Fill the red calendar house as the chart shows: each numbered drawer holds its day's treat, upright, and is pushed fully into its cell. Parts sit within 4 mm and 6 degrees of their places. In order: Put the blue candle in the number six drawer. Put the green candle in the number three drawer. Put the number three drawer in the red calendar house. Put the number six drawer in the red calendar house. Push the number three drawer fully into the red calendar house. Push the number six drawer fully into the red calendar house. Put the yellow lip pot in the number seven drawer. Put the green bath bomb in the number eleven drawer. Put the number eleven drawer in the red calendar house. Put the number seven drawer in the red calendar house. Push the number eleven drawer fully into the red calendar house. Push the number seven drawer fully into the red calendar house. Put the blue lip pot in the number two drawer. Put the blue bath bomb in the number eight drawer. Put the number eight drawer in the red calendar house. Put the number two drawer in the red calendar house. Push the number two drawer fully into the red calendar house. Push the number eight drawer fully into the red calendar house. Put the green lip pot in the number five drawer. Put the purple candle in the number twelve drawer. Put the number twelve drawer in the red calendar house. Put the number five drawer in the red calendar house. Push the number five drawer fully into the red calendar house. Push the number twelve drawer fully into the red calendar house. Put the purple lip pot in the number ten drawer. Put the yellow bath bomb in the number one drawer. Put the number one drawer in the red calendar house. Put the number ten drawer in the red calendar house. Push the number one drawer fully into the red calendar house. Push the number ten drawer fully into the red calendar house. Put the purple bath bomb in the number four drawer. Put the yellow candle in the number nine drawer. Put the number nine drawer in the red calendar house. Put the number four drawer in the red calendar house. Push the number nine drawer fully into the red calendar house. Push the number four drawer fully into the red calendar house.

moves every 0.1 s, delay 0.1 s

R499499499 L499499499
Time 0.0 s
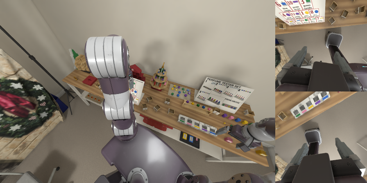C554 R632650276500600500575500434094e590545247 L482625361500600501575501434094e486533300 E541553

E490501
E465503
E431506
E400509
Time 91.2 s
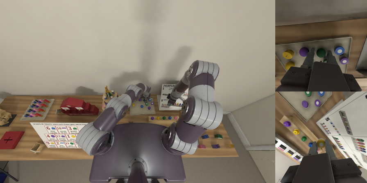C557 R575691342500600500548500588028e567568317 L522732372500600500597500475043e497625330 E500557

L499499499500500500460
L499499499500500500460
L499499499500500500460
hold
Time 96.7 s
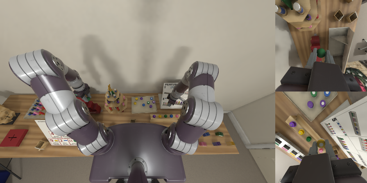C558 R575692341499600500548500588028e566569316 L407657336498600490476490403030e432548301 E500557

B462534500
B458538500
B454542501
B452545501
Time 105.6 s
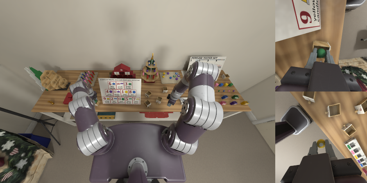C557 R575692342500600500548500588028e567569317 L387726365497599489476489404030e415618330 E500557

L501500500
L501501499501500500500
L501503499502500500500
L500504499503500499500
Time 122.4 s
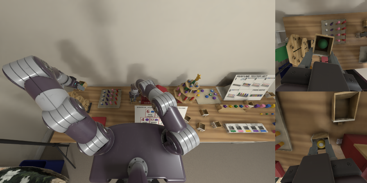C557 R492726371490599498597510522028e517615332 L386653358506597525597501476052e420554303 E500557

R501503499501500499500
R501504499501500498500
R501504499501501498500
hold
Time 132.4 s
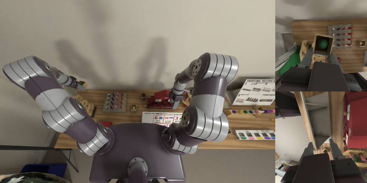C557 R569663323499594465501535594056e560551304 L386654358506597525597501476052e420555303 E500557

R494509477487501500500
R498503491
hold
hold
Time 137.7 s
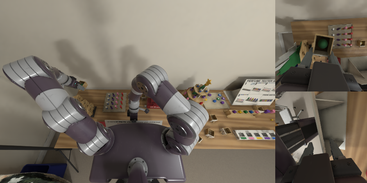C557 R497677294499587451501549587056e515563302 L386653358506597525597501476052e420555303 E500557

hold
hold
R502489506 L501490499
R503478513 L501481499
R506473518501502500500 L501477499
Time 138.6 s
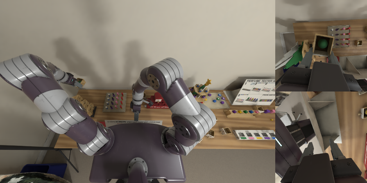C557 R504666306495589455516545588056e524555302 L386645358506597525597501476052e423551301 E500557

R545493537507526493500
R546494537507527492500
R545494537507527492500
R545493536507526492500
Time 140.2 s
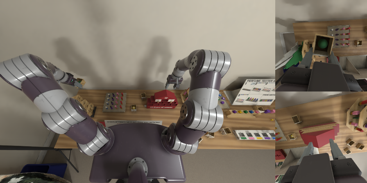C557 R570656362499600500600501500056e560552310 L386645358506597525597501476052e422551300 E500557

hold
hold
hold
R501500500
hold
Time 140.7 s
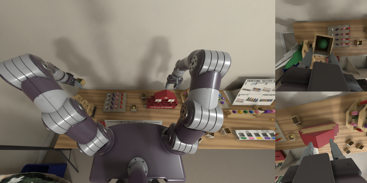C557 R571656362499600500600501500056e560552310 L386645358506597525597501476052e422551301 E500557

hold
R500499499
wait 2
B497500500
B486500500
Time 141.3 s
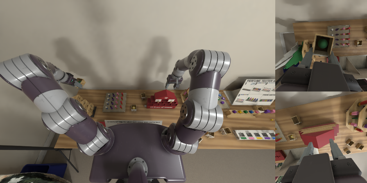C557 R571656362499600500600501500056e560552310 L386645358506597525597501476052e422551301 E500557

B471500500
B458500500
B447500500
B440500500
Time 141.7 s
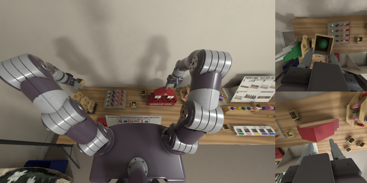C558 R571656360499600500600501500056e560552310 L386645356506597525597501476052e422550300 E500557

B439500500
B443500500
B450500500
B461500500
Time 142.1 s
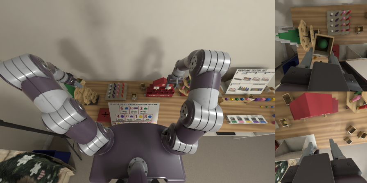C557 R571656363499600501600501500056e560552315 L386644359506597525597501476052e422551305 E500557

B476500500
hold
hold
hold
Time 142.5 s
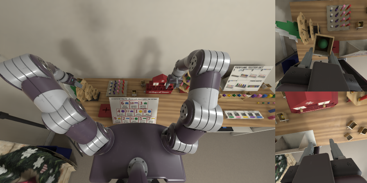C557 R571656363499600501600501500056e560553313 L386644359506596526597501476052e422551303 E500557

hold
hold
hold
R501499497 L501499497
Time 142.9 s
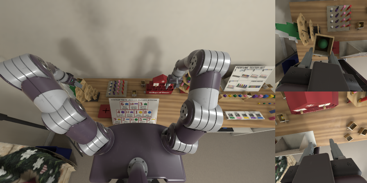C558 R571656362499600500600501500056e560552310 L386645358506597525597501476052e422551300 E500557

R501504500e500506502 L501504500e500506502
R500511501e500512501 L501511501e500512501
R500518500e500518500 L501517500e500518500
R501522499e500522501 L500521499e500521500
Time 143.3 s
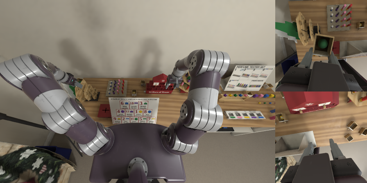C557 R570657362499600500600501500056e560552311 L386645358506597525597500476052e422550301 E500557

R501526498e501525503 L500525498e499524502
R501525498e500524503 L501525498e499524502
R500523498e500523501 L501522499e500523501
R501521499e500522500 L501520499e500522500
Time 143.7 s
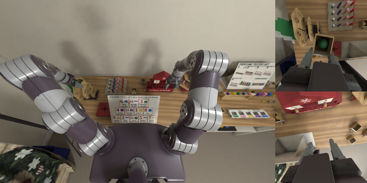C557 R571658362499600500600501500056e560553312 L386647358506597525597500476052e422552301 E500557

R501521499e500522500 L501520499e500522500
R501520499e500522500 L500520499e500522500
R500520499e500522500 L500519499e500521500
R500521499e500522501 L500520499e500522501
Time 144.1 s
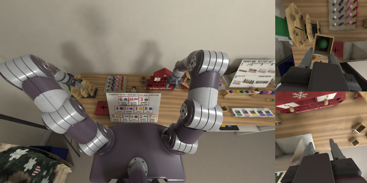C557 R571658362499600500600501500056e560553311 L386647358506597525597501476052e422552301 E500557

R501520499e500521500 L501519499e500521500
R501520499e500522500 L501520499e500521500
R501520499e500522500 L501519499e500521500
R500519499e500521500 L501519498e500521500
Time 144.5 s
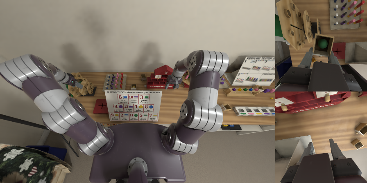C557 R571658362499600500600501500056e560552311 L386647358506597525597501476052e422550301 E500557

R500516499e500519499 L501515499e501520499
R501510499e500514498 L501510499e501515499
L500503499
R501500499
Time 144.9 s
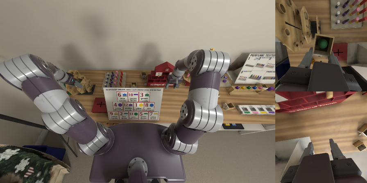C557 R571656362499600500600501500056e560552310 L386645358506597525597501476052e422551301 E500557

hold
hold
hold
R485500504501500500516 L501499499
R469499508503500500500
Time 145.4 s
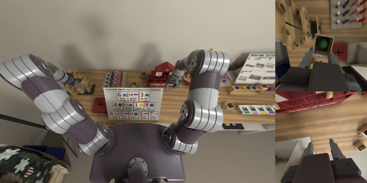C557 R571657362499600500600501500056e560553311 L386645358506597525597501476052e422551301 E500557

R457499512504500500500
R451499514504500500500
R447499515504500501500
R447499515504500501500
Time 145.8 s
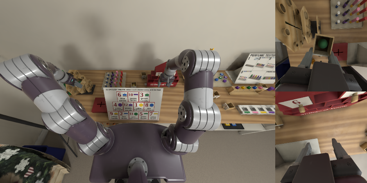C557 R554656367500600505600500500072e552553312 L386645358506597525597501476052e422551301 E500557

R448499514504500501500
R448499515505500501500
R447500515505500501500
R448499515505500501500
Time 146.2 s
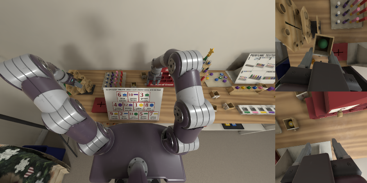C557 R532656374500599510600500500072e541555314 L386645358506597525597501476052e422551301 E500557

R447499515505500501500
R448499515504500501500
R448500515504500501500
R451504514505500501500
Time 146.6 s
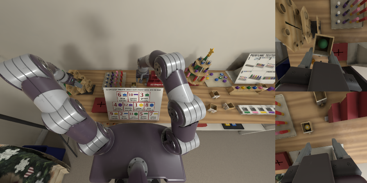C557 R510656381501599516600499500072e530560317 L386645358506597525597501476052e422551301 E500557

R464520510505499501500
R479536506504500501500
R491546503504500501500
R498548501504500501500
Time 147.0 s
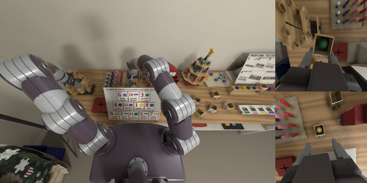C557 R495664386501598521600499500072e521569321 L386645358506597525597501476052e423551301 E500557

R501545500
R502537499502500500500
R502522499502500500500
hold
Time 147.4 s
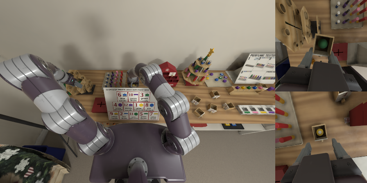C557 R494683386500597525600500500072e518580325 L386645358506597525597501476052e423551301 E500557

hold
hold
R501499499
hold
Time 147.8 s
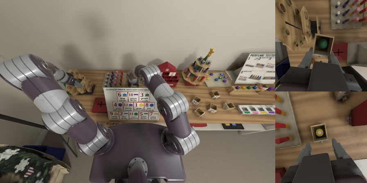C557 R494685386500597526600500500072e518581325 L386645358506597525597501476052e423551301 E500557

hold
R501509500
R501518502500499501500
R501522504
R500519505
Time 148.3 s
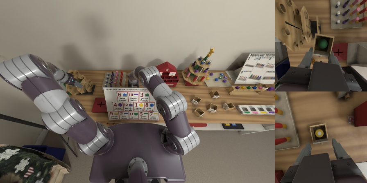C557 R494690387500597526600500500072e517584326 L386645358506597525597501476052e423551301 E500557

R501512502
R501504500
hold
R501499499501500500460
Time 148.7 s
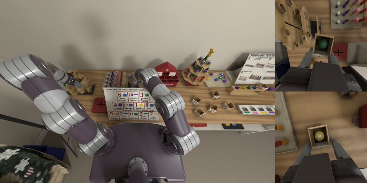C557 R494695388500597526600500500072e517589328 L386645358506597525597501476052e423551300 E500557

R501499499501500500460
R501499499500500500460
R501499499500500500490
R501499499500500500490
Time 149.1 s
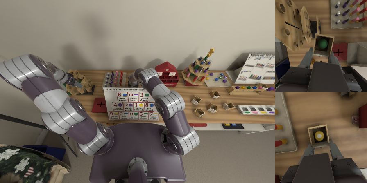C557 R494694388500597526600500501052e517589328 L386645358506597525597501476052e423551301 E500557

R501499499500500500490
hold
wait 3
R501487499 L509492492500499500500
R501474499500501500500 L517486486500498500500
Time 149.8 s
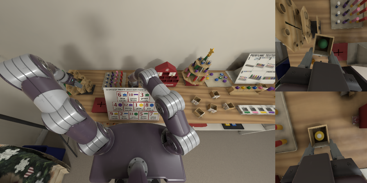C557 R494694388500597526600500501052e517589328 L386645358506597525597500476052e423551301 E500557

R501465499 L522481481500497500500
R502463498 L522480480500497500500
R501461499 L522480480500497499500
R501460499 L522481481499497499500
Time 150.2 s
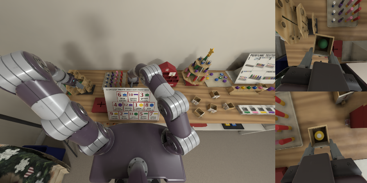C557 R494680388500596526600500500052e518580325 L394638351504596526598501480052e430544294 E500557

R502460498 L523481481499497499500
R505460497 L523480480499497499500
R511462495 L522481481500498499500
R517465492 L519484483500498499500
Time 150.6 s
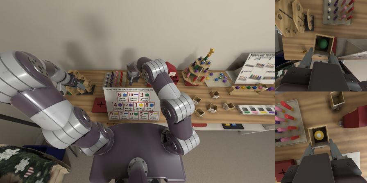C557 R495664387500596526600500500052e521570321 L404630343504597526599500485052e439538284 E500557

R525472489 L512490490
R531480486 L505495496
R535488484
R536494483
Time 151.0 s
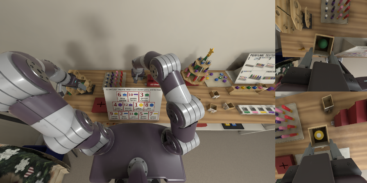C557 R505653383499596527600501500052e527559315 L407627340505597526599499486052e443536280 E500557

R537496482
R538497483
R538498483
R538498484
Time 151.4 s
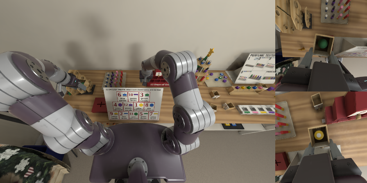C557 R520652376499596526600501500052e535553309 L407627340505597526599499486052e443536280 E500557

R538498485 L501499499
R539498486
R540499487
R539499488
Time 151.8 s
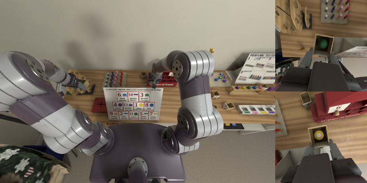C557 R536651370499597526600501500052e543549304 L407627340505597526599499486052e443536280 E500557

R539499489
R540499491
R540501492
R540504493
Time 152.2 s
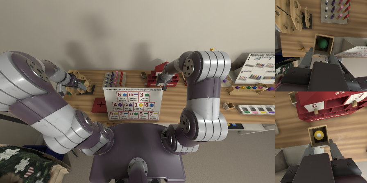C557 R550651367499597526600501500052e550547301 L407627340505597526599499486052e443536280 E500557

R537511494
R534518494
R526526496
R519532497
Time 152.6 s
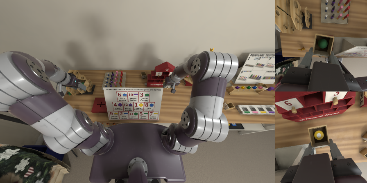C557 R567657364499597526600501500052e557549303 L407627340504597526599499486052e443536280 E500557

R511535498
R505532498
R502520498
hold
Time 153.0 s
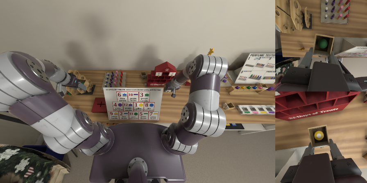C557 R570671363500597526600500500052e561556310 L407627340504597526599499486052e443536279 E500557

hold
hold
hold
B498494500
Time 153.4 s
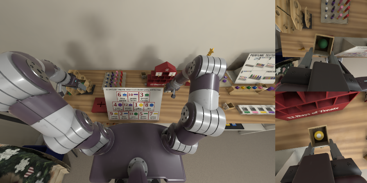C557 R571671364500597526600500500052e561558311 L407627340504597526599499486052e443536280 E500557

B495484500
B491473500
B488463500
B485453500
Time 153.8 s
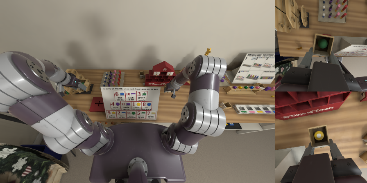C558 R572671363500597526600500500052e561558310 L408627340505597526599499486052e443536279 E500557

B483445499
B481439499
B480437500
B479436500
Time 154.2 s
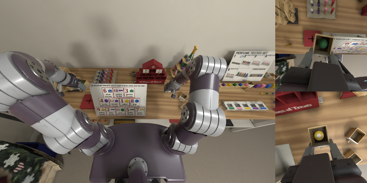C557 R571671363500597526600500500052e558558311 L407627340504597526599499486052e440536280 E500557

R499499499 B479436500
B481439499
B482444499
B485452500
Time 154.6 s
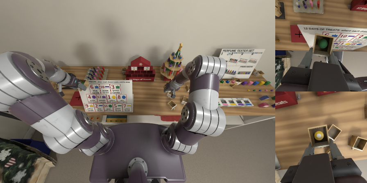C557 R570671364500597526600500500052e558558312 L407627340504597526599499486052e439536281 E500557

B487460500
B491470500
B494482500
hold
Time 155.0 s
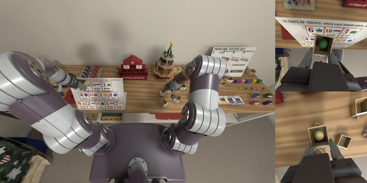C557 R570671364500597526600500500052e559558311 L407626340504597526599500486052e440536280 E500557

hold
hold
hold
hold
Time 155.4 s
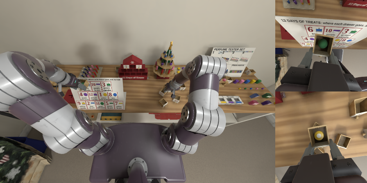C557 R571671364500597526600500500052e562558310 L407627340505597526599499486052e444536279 E500557

L508488502
L514480508
L522484515
L528493519
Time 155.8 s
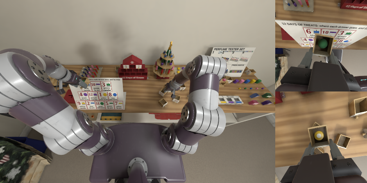C557 R570671364500597526600500500052e561558311 L411622343504597526599500486052e445535279 E500557

L532497521
L533498521
L533499521
L532499521
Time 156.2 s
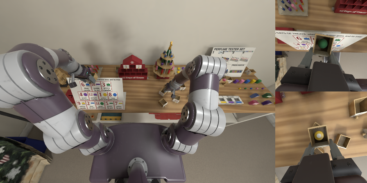C557 R570671364500597526600500500052e561558311 L424621352504597525599500486052e448535280 E500557

L532498522
L533499522
L533499522
L533499522
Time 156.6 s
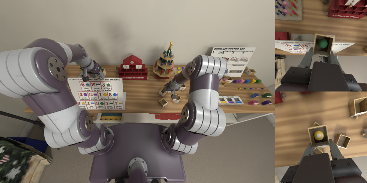C557 R570671364500597526600500500052e561558310 L437621362504597525599500486052e450536285 E500557

L532499522
L532499522
L532500522501500500500
L533502522
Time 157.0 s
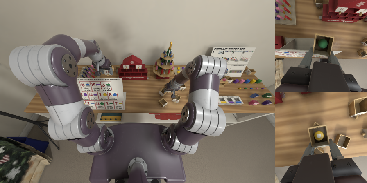C557 R570671363500597526600500500052e561557310 L451621371504597525599500486052e453538292 E500557

L531506521
L530510520
L529516519
L527521518
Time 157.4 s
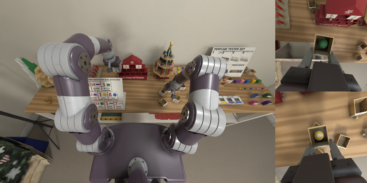C557 R570671363500597526600500500052e561557310 L464624380504597526599500486052e457541300 E500557

L523526516
L520529513
L518531512
L517532511
